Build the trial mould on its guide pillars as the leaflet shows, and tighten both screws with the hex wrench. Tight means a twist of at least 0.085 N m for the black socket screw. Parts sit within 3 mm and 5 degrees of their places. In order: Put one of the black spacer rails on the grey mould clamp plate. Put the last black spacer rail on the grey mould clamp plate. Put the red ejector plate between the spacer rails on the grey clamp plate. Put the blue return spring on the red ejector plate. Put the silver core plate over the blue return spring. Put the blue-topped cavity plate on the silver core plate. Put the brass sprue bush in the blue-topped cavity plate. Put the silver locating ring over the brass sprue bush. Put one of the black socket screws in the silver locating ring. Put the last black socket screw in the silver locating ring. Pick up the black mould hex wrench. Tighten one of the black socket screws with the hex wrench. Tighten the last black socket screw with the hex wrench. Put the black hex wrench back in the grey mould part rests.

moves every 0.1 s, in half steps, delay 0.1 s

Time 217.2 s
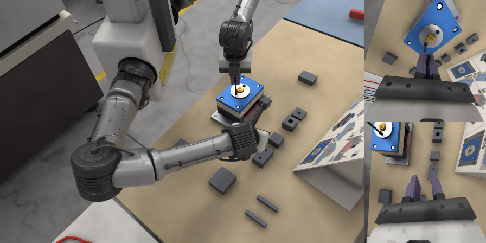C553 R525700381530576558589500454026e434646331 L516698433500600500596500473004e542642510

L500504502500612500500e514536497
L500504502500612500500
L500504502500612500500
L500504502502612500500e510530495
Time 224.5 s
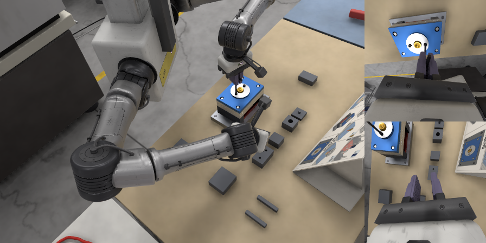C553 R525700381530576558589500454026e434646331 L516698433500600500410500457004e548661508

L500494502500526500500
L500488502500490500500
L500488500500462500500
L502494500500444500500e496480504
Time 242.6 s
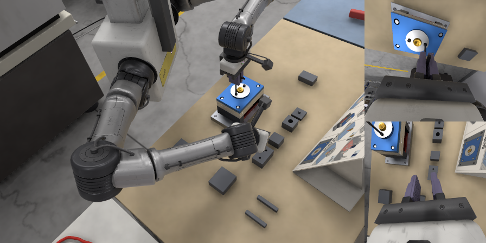C553 R525700381530576558589500454026e434646331 L516699433500600500431500427004e547658508

L500506502500608500500
L500506502500578500500
L500506500502544498500
L500506500502528498500
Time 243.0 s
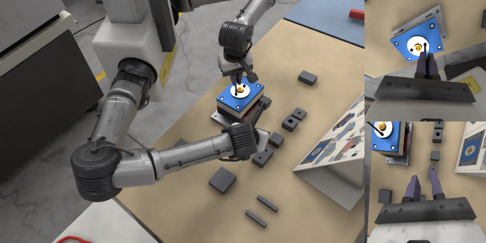C553 R525700381530576558589500454026e434646331 L516699433500600500402500481004e548663508

L500506502500524498500
L500506502500524498500
L500506500502524498500
L500506500502518500500e500498500
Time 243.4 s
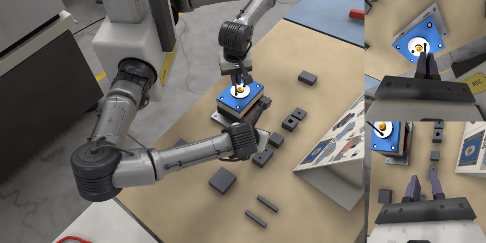C553 R525700381530576558589500454026e434646331 L516699433500600499400500494004e548664508

hold
hold
hold
L500506500502490498500
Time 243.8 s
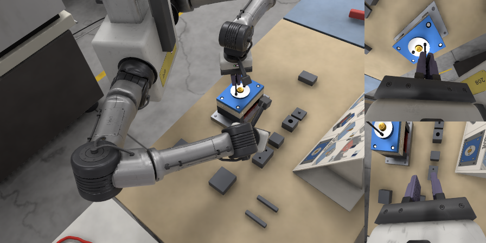C553 R525700381530576558589500454026e434646331 L516699433499600500400499498004e548664508

L500506500502474498500
L500498502500478498500
L500492502
L500484502
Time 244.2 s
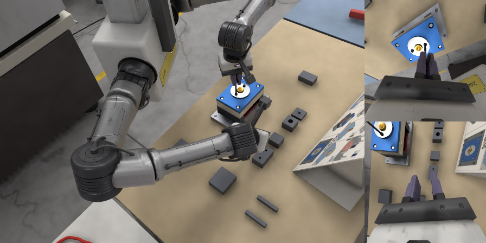C553 R524700381530576558589500454026e434646331 L516699433501600500401500485004e548663507

L502482500502498500500
L504488496498488502500
L503494490494472505500
L507498483491446507500
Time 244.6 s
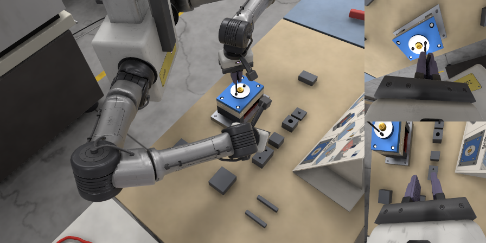C553 R525700381530576558589500454026e434646331 L516696432499600498403499475004e548661508

L510500477489422511500e501496508
L513500471488404517500e501494510
L515498468488396521500
L515498468490394525500
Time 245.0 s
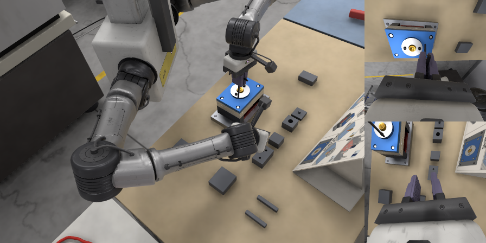C553 R525700381530576558589500454026e434647331 L519695426493599487440485421004e548661509

L515500468491396529500
L515502468493398533500e503504506
L515502468495396537500e503502508
L515502468498396540500e503506506
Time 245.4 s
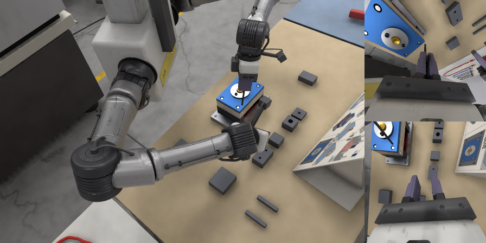C553 R525700381530576558589500454026e434646331 L522696420485595473518475405004e549662511

L513502469500400544500e502508504
L513502469500402548500e505514506
L515500468503404552500e505514506
L515502468505406556500e502508502
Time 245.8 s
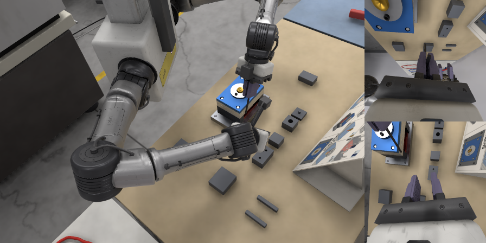C553 R525700381530576558589500454026e434646331 L525696414479589461577490437004e549664511

L515502467507408560500
L515502468510410561500
L515502468510412565500
L515502468512416567500e502510500
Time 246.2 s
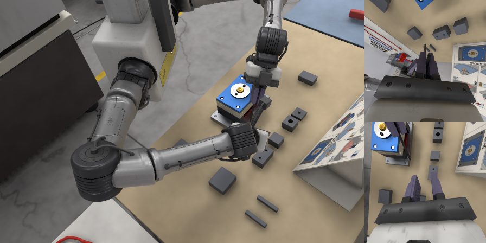C553 R525700381530576558589500454026e434647331 L528696407471581448594533500004e550666511

L515502468512420571500e500502498
L515500470514424571500e500506498
L514502473514430569500e502514496
L510502479511446557500e502510496
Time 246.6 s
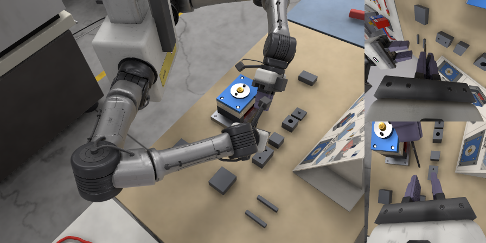C553 R525700381530576558589500454026e434647331 L532697400466570437550570550004e550668511

L507502485508466539500
L503502494499492512500
L500500498493510491500
L500500500493510487500
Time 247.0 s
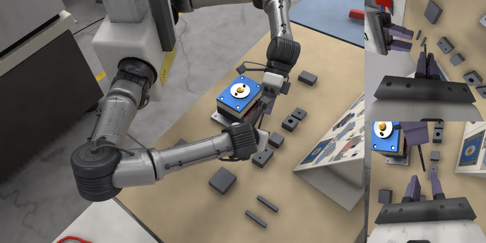C553 R525700381530576558589500454026e434646331 L533697397464564432524577559004e550670510

L500500500497504494500
hold
hold
R500508504
R503516510
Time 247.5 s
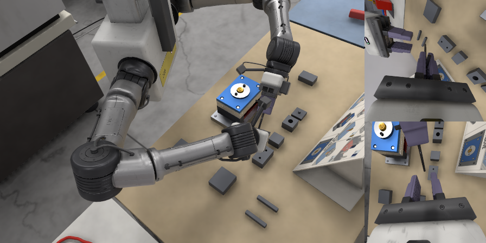C553 R525700381530576558589500454026e434646331 L533697397464564432529577557004e550671510

R505524516498500502500
R510530521
R512532521
R510528519
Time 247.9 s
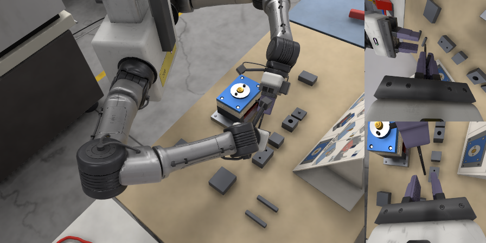C553 R526705384529577557589500454026e438645332 L533697397464564432529577557004e550671510

R505518514
R503510508
hold
hold
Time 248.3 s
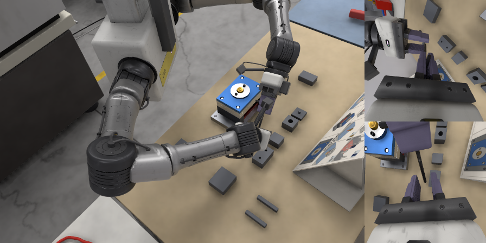C553 R527709387529577557589500454026e443644333 L533697397464564432529577557004e550671510

R500500500500500500496
hold
hold
hold
R500500500500500500496
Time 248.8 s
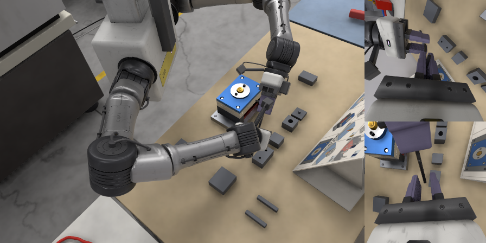C553 R527709387529577557589500454022e443644333 L533697397464564432529577557004e550671510

hold
R500500500500500500496
hold
R500500500500500500496
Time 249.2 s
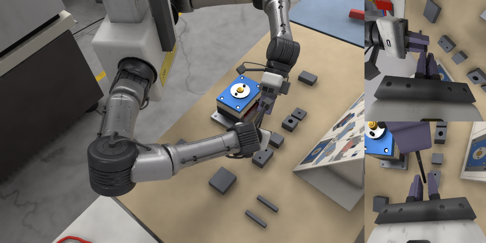C553 R527709387529577557589500454014e443644333 L533697397464564432529577557004e550671510

hold
R500500500500500500497
hold
R500500500500500500497
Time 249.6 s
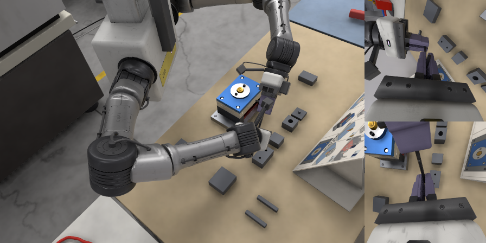C553 R527709387529577557589500454005e443644333 L533697397464564432529577557004e550671510

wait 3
L500500500500500500526
R500500500500500500506
hold
hold
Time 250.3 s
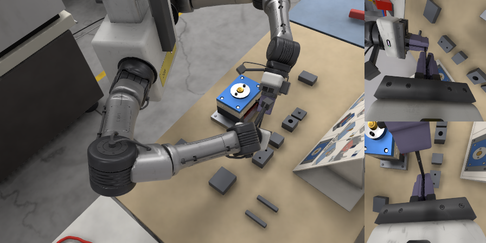C553 R527709387529577557589500454004e443644333 L533697397464564432529577557008e550671510

hold
hold
hold
hold
L502496502
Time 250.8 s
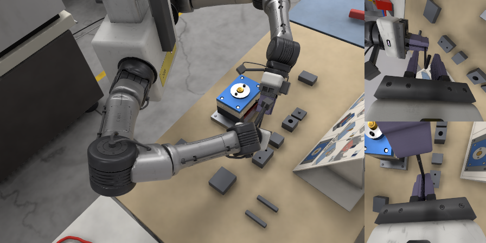C553 R527709387529577557589500454004e443644333 L533697397464564432529577557030e550671510

L505490508
L510482519
R502498498498498498500 L517474531
R501500494491488493500 L521466536
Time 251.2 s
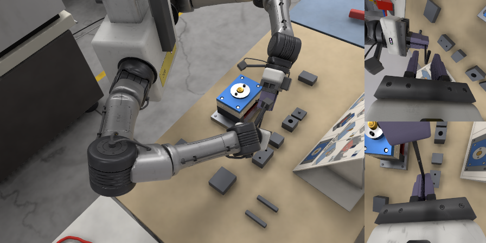C553 R527709387529577557589500454004e443644333 L534695400464564432529577557030e551670512

R503500488483472486500 L519464536
R504502478474456478500 L517464537500500500540e503484532
R503504470465442471500 L519466536500500500540e501480534
R505506465461430467500 L519470532500500500540
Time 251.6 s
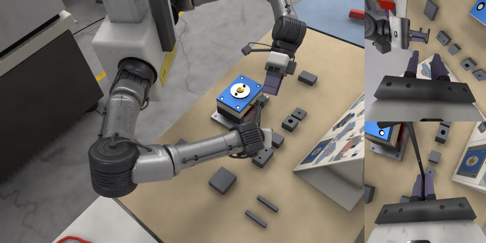C553 R528709384526581552596483479004e443645333 L538687408464564432529577557030e552668520

R507510465461426469500 L512478523500500500540
R507520465461424473500 L507488511500500500540
R505528465464422475500 L502496504500502500540
R505532463464420477500 L500500502500502500536
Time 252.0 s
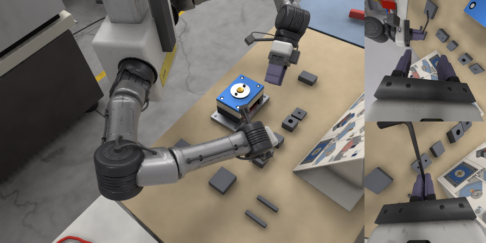C553 R529714375519590538581464547004e447649332 L541683412464564432530577557068e552665524

R505536463466418479500 L500500500500500500500
R507536465468418483500
R507534465468418485500
R505534463469414489500
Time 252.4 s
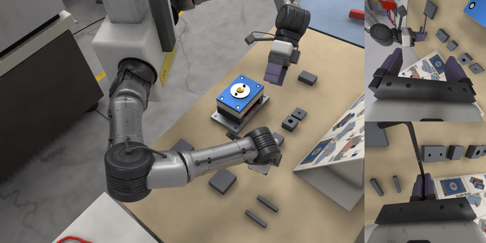C553 R531720368513596527539470587004e450650332 L541683413464564432530577557094e552665524

R505536463471414493500
R505536463473414494500
R505534465476412496500
R505534465478416500500
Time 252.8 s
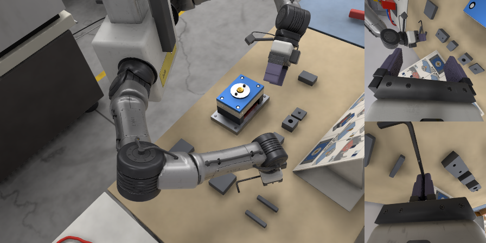C553 R532728360506599512476489597004e455652332 L541683413464564432530577557094e552665524

R505534467480422504500
R504530474484438505500
R503528484490460503500
R501526492494478501500
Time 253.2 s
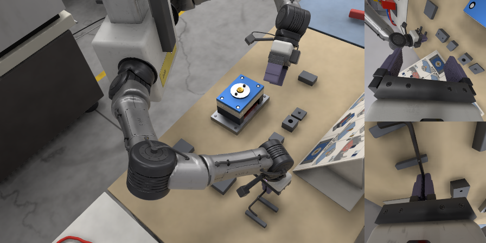C553 R533736354500600500429500571004e462654334 L541683413464564432530577557094e552665524

R500524498
R500518500500498500500
R500512500
R500506500
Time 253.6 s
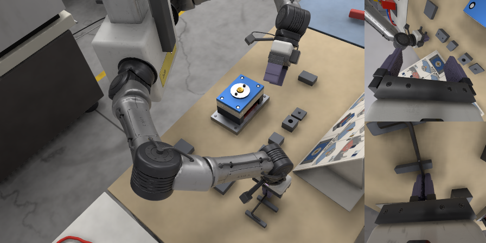C553 R533740354500600500427500568004e463655334 L541683413464564432530577557094e552665524

R500502500
hold
hold
R500500500500500500522
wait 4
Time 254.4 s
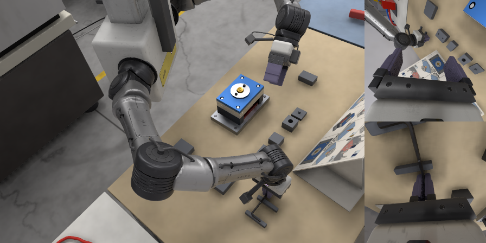C553 R533740354500600499427500568008e463655334 L541683413464564432530577557094e552665524

hold
hold
hold
R500494500
R500482500
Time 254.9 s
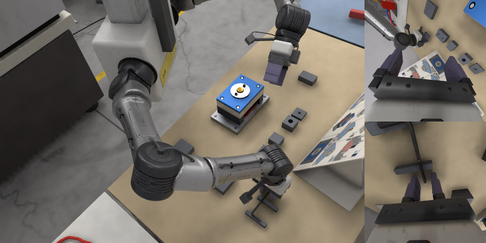C553 R533740354500600499427500568026e463655334 L541683413464564432530577557094e552665524

R498462502
R494442505
R487426513500500500540
R476420524500500500540
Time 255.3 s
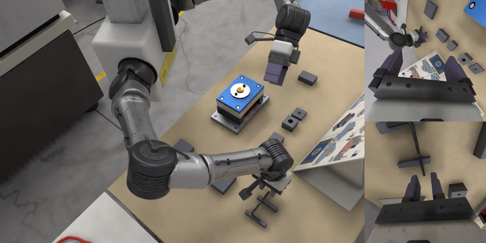C553 R532732354500600499427500568026e460653334 L541683413464564432530577557094e552665524

R467420531500500502540
R465424531500500502540
R472440525500500500540
R483464516500500500540
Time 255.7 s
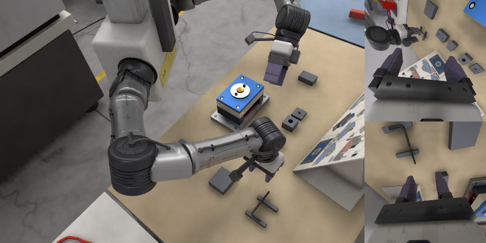C553 R526715360500600499426500568049e452646334 L541683413464564432530577557094e552665524

R493484507500500502536
hold
hold
hold
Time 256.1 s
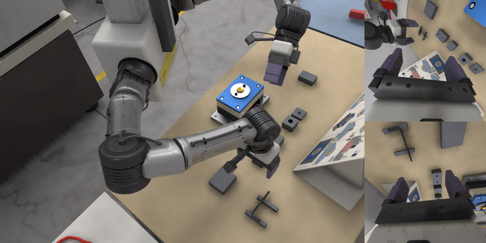C553 R524710362500600499427500568087e450645334 L541683413464564432530577557094e552665524

hold
hold
hold
hold
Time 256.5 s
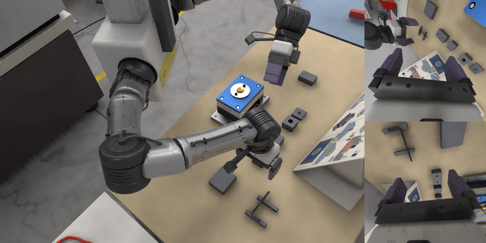C553 R524710362499600499427500568094e450645334 L541683413464564432530577557094e552665524

hold
hold
hold
hold
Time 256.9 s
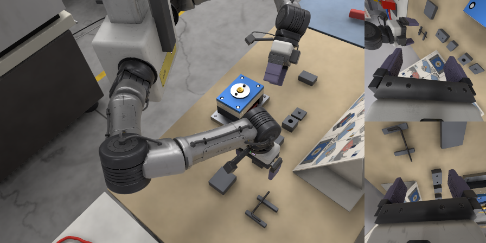C553 R524710362499600499427500568094e450645334 L541683412464564432530577557094e552665524

done
